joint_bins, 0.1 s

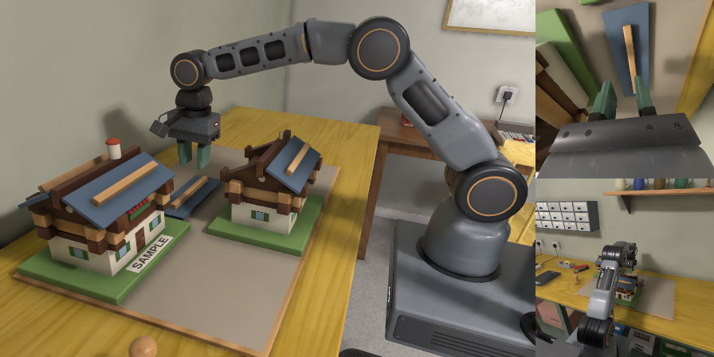R joints -6 40 68 0 71 -85, 621 55 965, 2 1 -100, 100 1 2, 30. Torso joints 438. Base. Camera 254 710 1289, 26 -86 -44, -95 -32 6

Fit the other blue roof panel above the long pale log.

129 136 124 128 126 127 83 128 128 128 128
